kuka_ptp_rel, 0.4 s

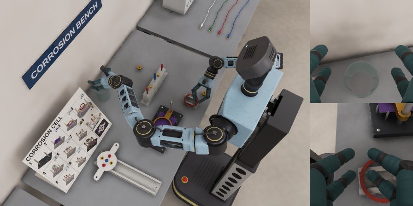R joints -25 47 -10 133 78 -66 26, 267 -100 925, -2 75 -66, 100 3 0, 17, tips 19 -16 131, 19 16 131, -19 16 131, -19 -16 131. L joints 77 27 -89 67 -144 40 -31, 746 136 1033, 81 -10 -57, -12 -99 0, 92, tips 19 54 131, 19 -54 131, -19 -54 131, -19 54 131. Torso joints 781. Base. Camera 49 750 2329, 25 -43 -87, -84 -54 3

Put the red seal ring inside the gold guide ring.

R: PTP_REL {A1 -0.37, A2 -1.69, A3 -2.26, A4 -4.52, A5 -0.82, A6 2.45, A7 -4.67}
R: GRIP(11.4)
R: SET_thumb({thumb_x 0.0, thumb_y 4.9, thumb_z -0.1})
R: SET_index({index_x 0.0, index_y -4.0, index_z -0.2})
R: SET_middle({middle_x 0.0, middle_y -5.4, middle_z -0.1})
R: SET_ring({ring_x 0.0, ring_y 5.6, ring_z -0.3})
L: GRIP(92.4)
